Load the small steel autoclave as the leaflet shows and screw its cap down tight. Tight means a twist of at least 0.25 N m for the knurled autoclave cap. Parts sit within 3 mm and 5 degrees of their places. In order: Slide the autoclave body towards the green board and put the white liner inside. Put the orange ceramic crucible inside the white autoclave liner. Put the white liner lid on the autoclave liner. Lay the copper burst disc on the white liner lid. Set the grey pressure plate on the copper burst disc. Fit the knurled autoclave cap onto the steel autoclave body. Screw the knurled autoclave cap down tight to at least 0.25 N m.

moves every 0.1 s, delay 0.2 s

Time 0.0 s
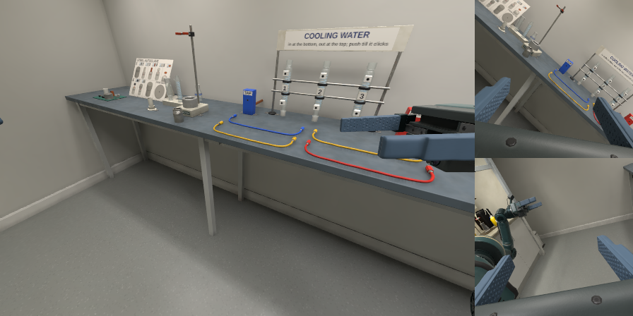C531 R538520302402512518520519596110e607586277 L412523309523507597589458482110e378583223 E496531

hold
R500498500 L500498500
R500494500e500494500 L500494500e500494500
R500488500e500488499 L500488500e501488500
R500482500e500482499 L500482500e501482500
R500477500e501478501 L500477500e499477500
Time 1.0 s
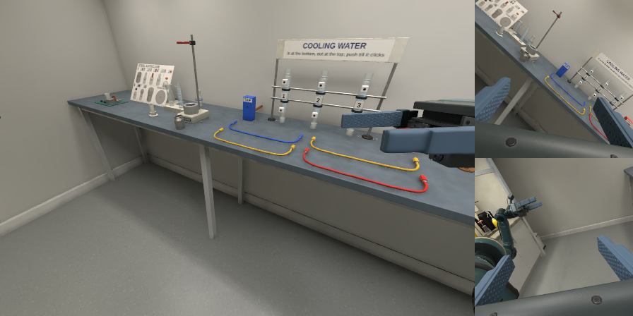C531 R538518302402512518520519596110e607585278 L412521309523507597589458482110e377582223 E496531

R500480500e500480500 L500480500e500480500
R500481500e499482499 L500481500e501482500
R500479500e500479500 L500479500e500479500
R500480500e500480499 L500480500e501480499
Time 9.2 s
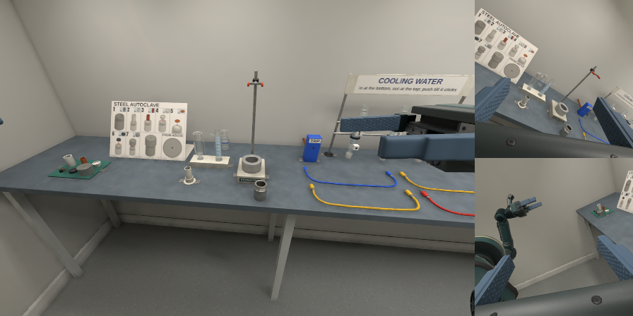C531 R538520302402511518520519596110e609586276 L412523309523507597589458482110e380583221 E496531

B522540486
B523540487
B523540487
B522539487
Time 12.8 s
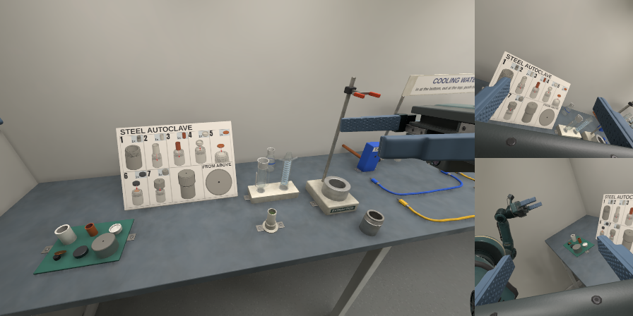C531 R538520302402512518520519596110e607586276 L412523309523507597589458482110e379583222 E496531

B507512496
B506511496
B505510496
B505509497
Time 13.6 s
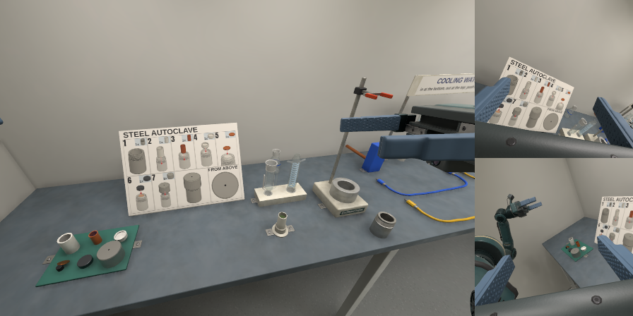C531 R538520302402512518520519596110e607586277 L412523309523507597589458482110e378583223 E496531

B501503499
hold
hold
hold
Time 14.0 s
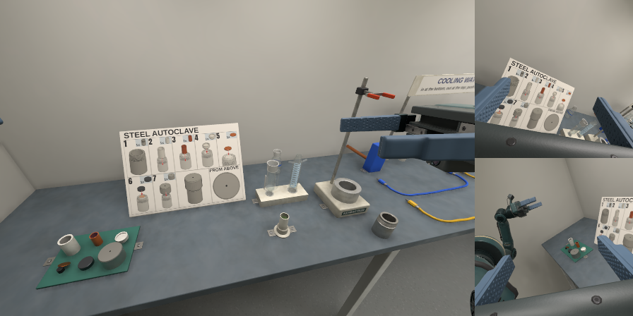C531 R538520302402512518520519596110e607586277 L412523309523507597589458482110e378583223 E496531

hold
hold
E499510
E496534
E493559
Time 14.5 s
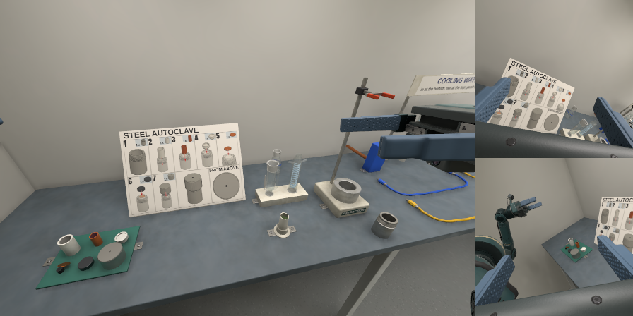C531 R538520302402512518520519596110e607586277 L411523309523507597589458482110e378583223 E496531

E492571
E493560
hold
hold
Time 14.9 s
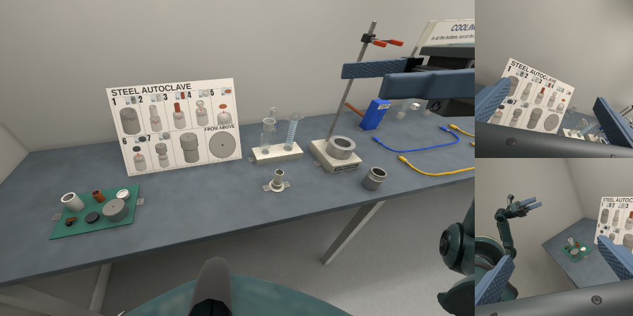C547 R536513307402512515517519597110e605579284 L409517310520507598590458485110e378577222 E494547

hold
hold
hold
hold
hold
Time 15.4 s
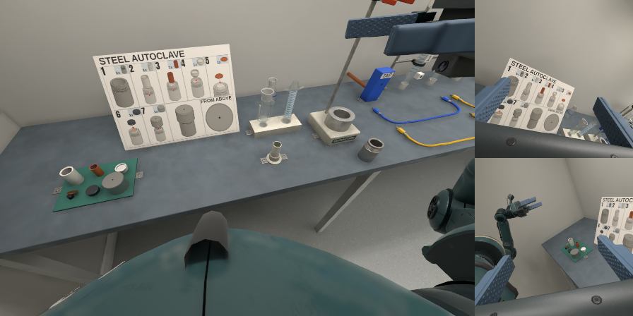C549 R535513307402512515517519597110e605579285 L409516310519507598590458485110e378576222 E493549

R502501501503498500466 L500497505503500501460
R505503503506496499500 L500493512506500502460
R509505507511493499500 L500488523511501504460
R512507510516490499500 L501484531516501507462
R516510512519487499500 L501483536519501510500
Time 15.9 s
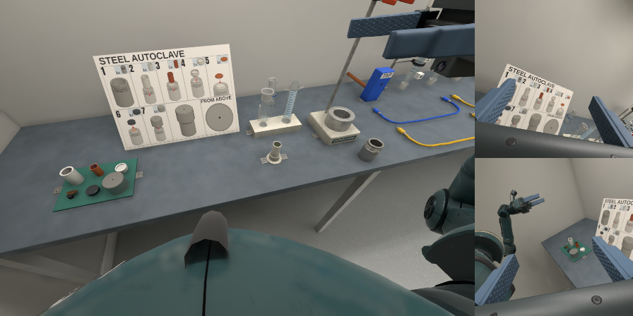C549 R537514309401511510511509599088e603580285 L409513315520499598591463481088e378575224 E493549

R519512513521484500500 L502484537521501513500
R521514514522483501500 L503489535522501516500e494490508
R522516514521484503500e498499502 L504494531522502519500e486473497
R525519515520484505500e512496494 L503499524519504522500e477447486
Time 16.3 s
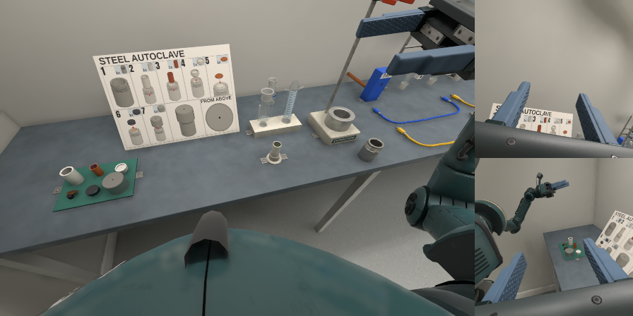C549 R546519314401511491489479597076e596582289 L409506331524474594595487472059e376572228 E493549

R529522516518484507500e517493492 L502503517515505523500e476430485
R529523516516487509500e515494492 L502506511509507522500e483429490
R528523515513490511500e513495492 L502509508505508522500e492445497
R526522514510493511500e512496491 L503511505501509521500e497466503
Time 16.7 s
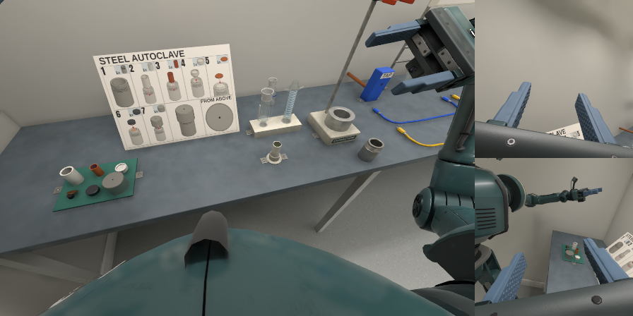C549 R558528321404505471472452583076e602580286 L409507339540464584591525467059e367545223 E493549

R524522513506497511500e512498489 L501512504497508519500
R522521511504500510500e511499489 L498514503494506517500
R523523511503503511500e511500486 L496517502491505518500
R525526512501507512500e507506484 L493521502487503519500
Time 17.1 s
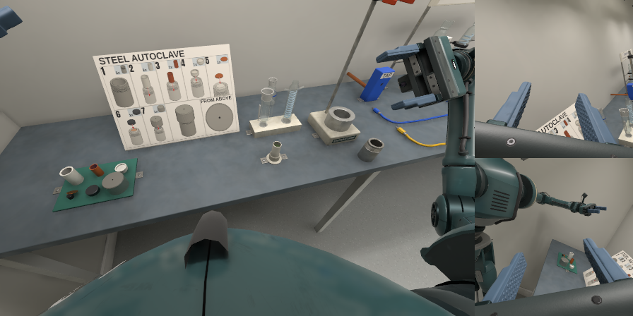C549 R568537326407493465477439575076e606579282 L410513341558481579576548456059e366535225 E493549

R527529513498512513500 L490526503484501519500
R527531514496516512500 L484532503482497517500
R525532513493520510500 L478537502482491515500
R523531511491522508500 L473538499485486511500
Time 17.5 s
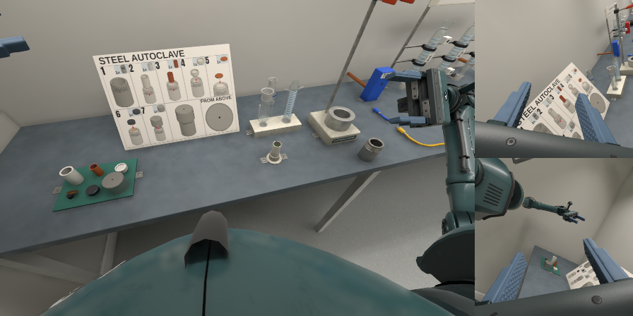C549 R580550332405475481501438578076e608584274 L405523342561515578560556443059e366531226 E493549

R522530510489524506500 L471538495490483507500
R520529509487525504500 L470536490495480503500e504540481
R519529508486525502500 L470535486499478499500e508544474
R519528507485524500500 L472533481502477496500
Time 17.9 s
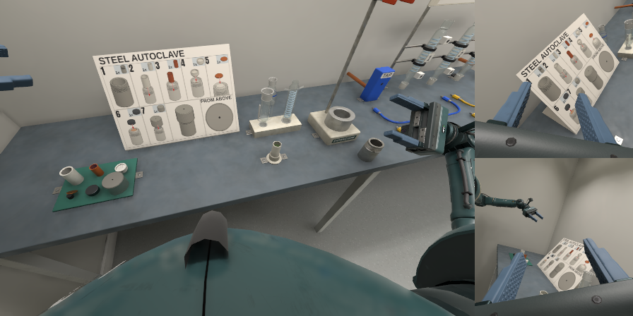C549 R590563337408465520536453581076e607592258 L394540340539534586567553449059e367542221 E493549

R518528506483523499500 L476531478504476494500
R517527505482523498500 L480531476504476491500
R516527504482523498500 L484533476502476488500
R516526503481522498500 L488534481498477485500
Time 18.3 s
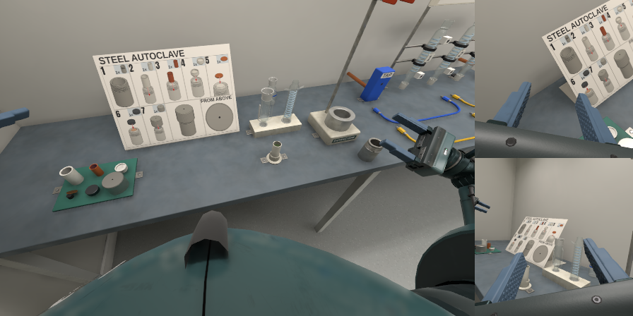C549 R598575339422476558563471572076e605595241 L383554331509528596585547478059e374562207 E493549

R516526502480520498500 L491535487494479483500
R515525501480519497500 L494536494491481482500
R513523500481518498500 L495537499488483481500
R511520500483516498500 L495535502486484482500
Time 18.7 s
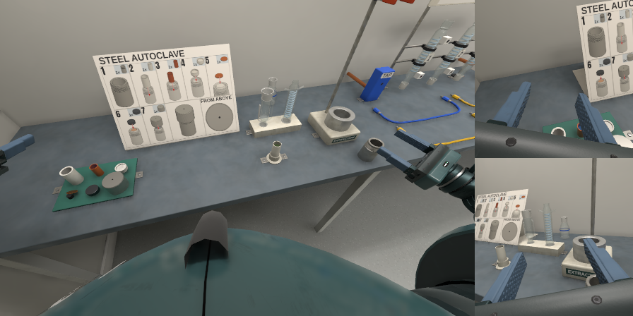C549 R604586340444500583582488556076e606593225 L380569325487536593597524504059e383577204 E493549

R510518499485513499500 L494531502485486484500e491496520
R509515499486511499500 L495524501487488488500e487487516
R507512499489509499500 L495518500490491492500e488487512
R504508499493506500500 L496511499493494495500
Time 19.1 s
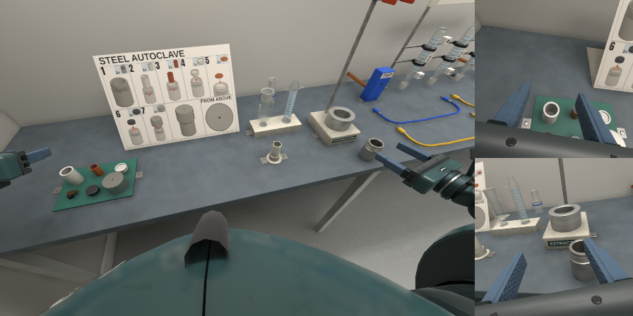C549 R609595340463522590592498539076e612583217 L378583326480558579598504522059e381577212 E493549

R502505499496503500500 L498506500496496497500
R501502499498501500500 L500502500
hold
hold
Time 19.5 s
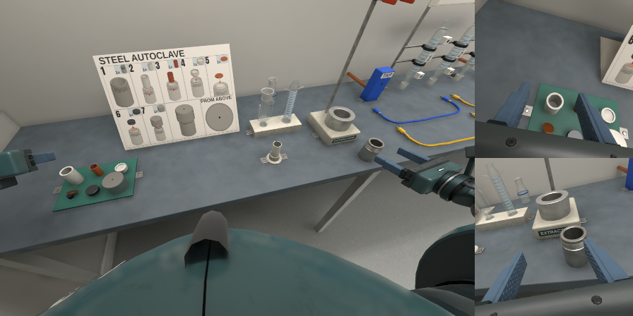C549 R610597340468529590594500533076e616578216 L377586325478564574596500528059e379574214 E493549

hold
R502504503500500500496 L501504502500501500491
R504509507 L502510505
R507515513 L503518509
R509521517499501499500 L504524512500500499500
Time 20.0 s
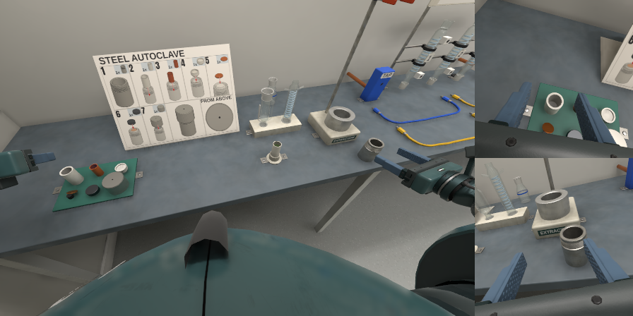C549 R611598340468529590594500533072e615579217 L377587326479564574596500527050e379575215 E493549

R509522518 L503526512
R507521519 L501525510
R502518521 L500522506
R497514522 L500518503
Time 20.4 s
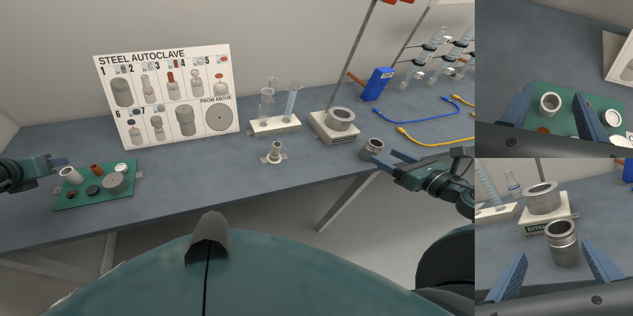C549 R614606348469530590595500533072e614584226 L378597331479564574596500527050e381579218 E493549

R495510520 L500514502
R495506517 L500511501
R496503512 L500507500
R498502506 L500505499
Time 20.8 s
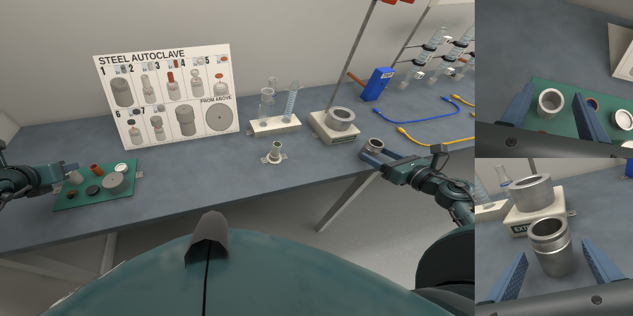C549 R613612357469530590595500533072e614587235 L379605332479564574596500527050e383582218 E493549

R499501502
hold
hold
R500499500500500500460 L500500500500500500477
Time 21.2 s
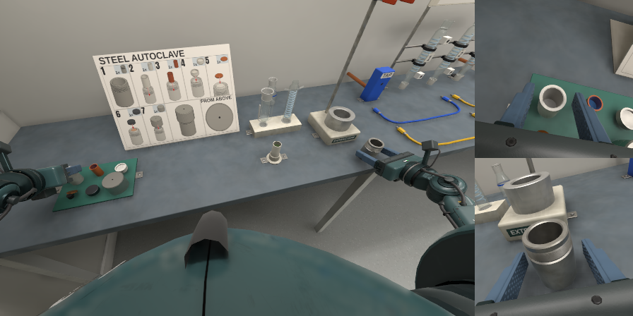C549 R612613359469530590595500532072e614587236 L379607332479564574596500527050e384582217 E493549

R500499500500500500460
R500500500500500500460
R500500500500500500460
R500500500500500500460
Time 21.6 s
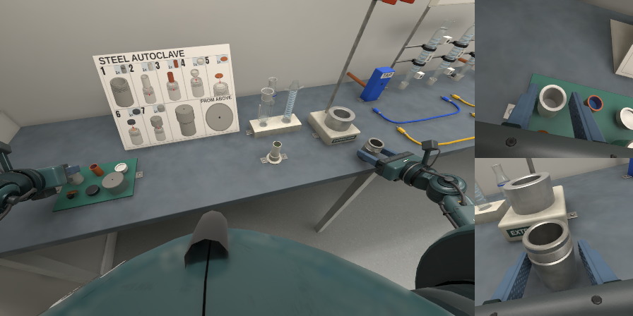C549 R612612359469530590595500532049e614587236 L379607332479564574596500527033e384582217 E493549

R500500500500500500490
R500500500500500500490 L500500500500500500492
R500500500500500500490
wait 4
Re502497500
Re506492500
Re509489500
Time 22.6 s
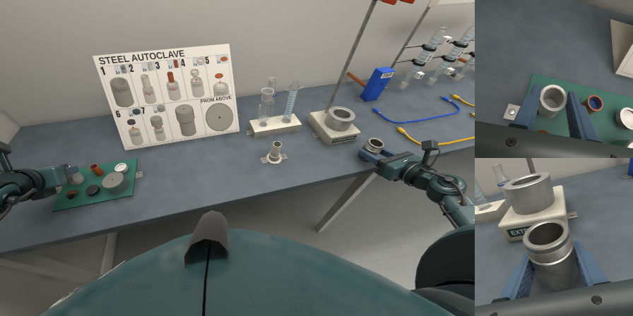C549 R612613359469530590595500532049e614587236 L379607332479564574596500527033e384582217 E493549

hold
R500499499e506494500 L500498500
R497497499e505494499 L500496500
R492494498500499500500 L500492500500501500500
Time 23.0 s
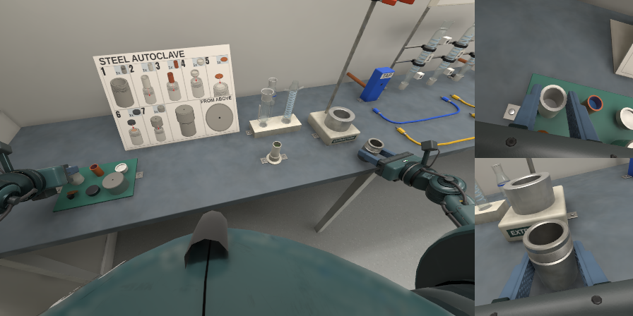C549 R612613359469530590595500532049e617584236 L379607332479564574596500527033e384582217 E493549

R484491496500498500500 L501488500500502500500
R474491493501498500500 L502485500500503500500
R464492490501497500500 L504482500500504500500
R456494488501496501500 L507480500500505500500
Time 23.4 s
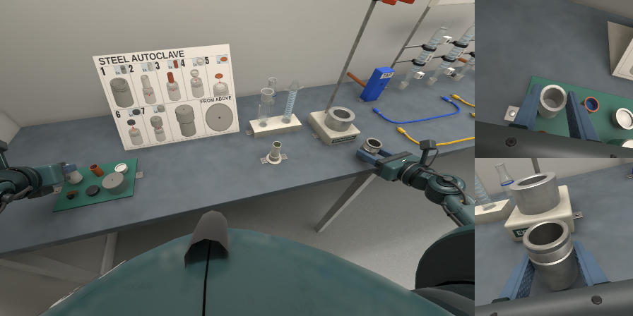C549 R605611357467530590594500534049e619581234 L379602332481564574597500525033e382580218 E493549

R452496488500496500500 L511481500500507500500
R450498488500496500500 L515483500500508500500
R449498487501496501500 L520486499500508500500
R449498486501496501500 L525489499500509500500
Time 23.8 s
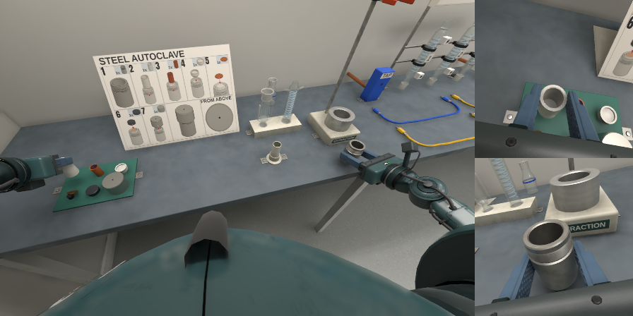C549 R585610353462530588592500540049e625571235 L384594332488564576599500515033e378575218 E493549

R451497487500496500500 L528491499500510500500e495492504
R452498487500496500500 L529492500500510500500e494492503
R450498487500496500500 L530492499500510499500
R449498487500496500500 L530492499500509500500
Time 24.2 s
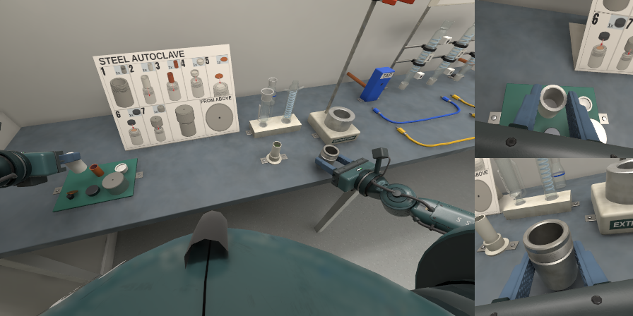C549 R566610348458530586590500544049e630560248 L394590332498564576600500503033e376572219 E493549

R450498487501496500500 L530493499500509500500
R450498487501496500500 L531493499500510500500
R450497487500496500500 L530493498500511500500
R450498487500495500500 L530494498500511500500
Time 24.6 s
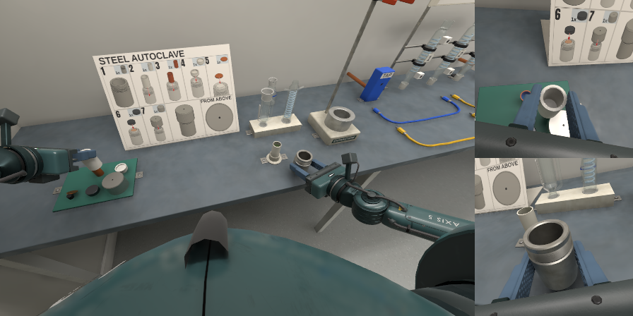C549 R544610342454530583587500549049e625569254 L407587332508564576599500489033e375570223 E493549

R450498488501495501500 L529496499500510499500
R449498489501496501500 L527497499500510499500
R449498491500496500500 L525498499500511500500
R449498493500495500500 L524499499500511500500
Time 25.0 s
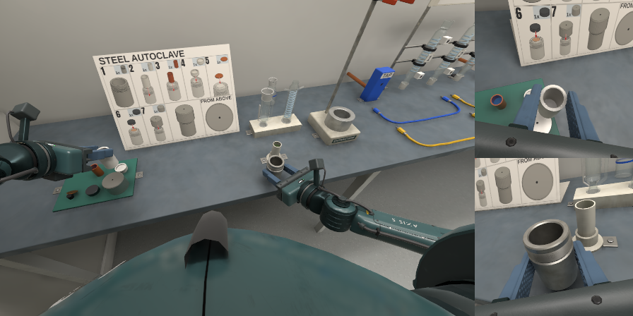C549 R519610337448530580584500555049e615582261 L421584331522565573596500472033e375570227 E493549

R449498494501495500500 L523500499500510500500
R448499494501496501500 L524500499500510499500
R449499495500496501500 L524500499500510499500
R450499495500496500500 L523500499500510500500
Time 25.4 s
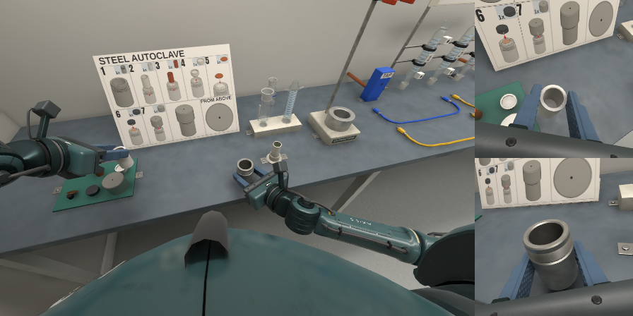C549 R497610334443530577580500560049e600593269 L432584331533565569590500457025e376572232 E493549

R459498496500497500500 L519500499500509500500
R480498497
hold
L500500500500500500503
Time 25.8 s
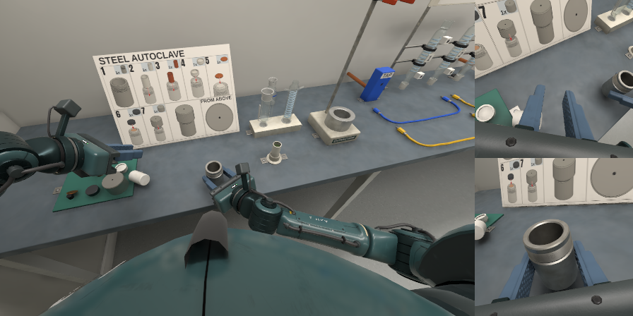C549 R480610333440530574578500563049e586599274 L439584330541565565585500447025e377574236 E493549

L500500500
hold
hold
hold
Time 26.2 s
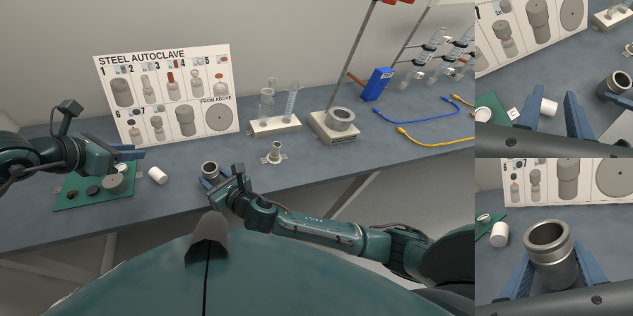C549 R481610333440530574578500563049e586599274 L439584330541565564585500447028e377574236 E493549

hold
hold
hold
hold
